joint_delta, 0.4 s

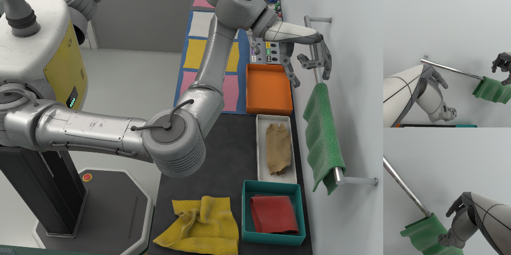R joints 94 39 -67 99 33 -106 63, 746 -103 496, 36 -46 -81, 91 -2 41, 30, tips 13 19 134, 16 83 135, 7 47 81, -11 43 71. L joints 109 74 -104 108 -142 11 -40, 683 117 411, 22 -84 -50, -97 -16 -17, 35, tips 13 -15 134, 16 -86 136, 7 -47 80, -11 -44 72. Torso joints 702. Base. Camera 525 -720 1036, -5 64 -77, 100 7 0

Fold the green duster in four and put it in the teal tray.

R502483486456484525491499t501500500m500500500r500500499 L497496507491500496501501t500500500i500500500m500500500r500500500 B500500500
